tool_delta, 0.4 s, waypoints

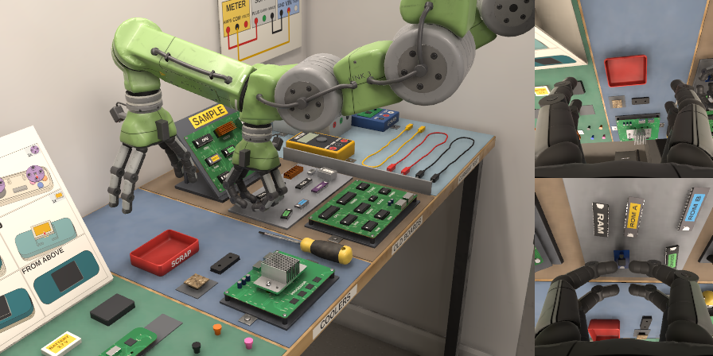R -45 628 1181, -7 99 -12, 85 0 -53, 13, tips 18 -15 131, 18 14 131, -18 14 131, -18 -14 130. L -213 498 1021, 0 100 0, 66 0 75, 126, tips 18 74 147, 18 -74 147, -18 -74 147, -18 74 147. Base. Camera 647, -1 43 90, 100 3 0

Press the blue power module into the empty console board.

R500501503500500500490t500503500i500495500m500492500r500508500 L500500500500500500500 B500500500
